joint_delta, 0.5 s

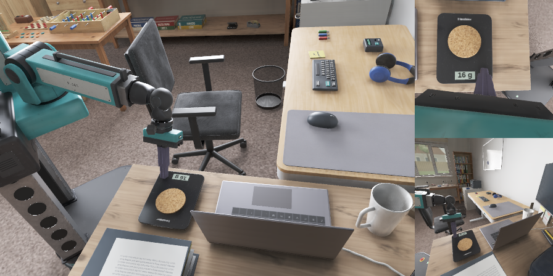R joints 53 81 15 -22 -82 93, 285 -484 14, -30 -22 -93, -60 80 0, 0. Torso joints 587. Camera 148 -1215 774, 31 69 -66, 85 -50 -13

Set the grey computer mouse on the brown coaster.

R459544515475467461500
